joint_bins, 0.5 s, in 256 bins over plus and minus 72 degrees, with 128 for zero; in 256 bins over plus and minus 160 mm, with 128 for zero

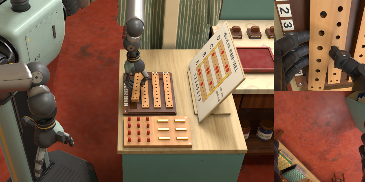R joints 158 60 -144 119 -85 29 45, 421 -382 282, -1 0 -100, 0 100 0, 126, tips 0 -75 145, 23 74 147, 0 74 147, -23 74 147. L joints 100 61 -117 132 -74 -15 0, 388 290 45, 9 5 -99, 93 36 10, 26, tips 0 23 144, 23 -21 146, 0 -21 146, -23 -21 146. Torso joints 776. Base. Camera 1007 -999 1300, -32 67 -67, 90 44 1

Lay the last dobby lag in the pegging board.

128 128 128 128 128 128 128 255 128 128 128 128 128 128 128 128 128 128 128 128 122 118 128 128 130 123 147 24 128 129 129 128 128 128 128 128 128 128 128 128 129 128 128 128
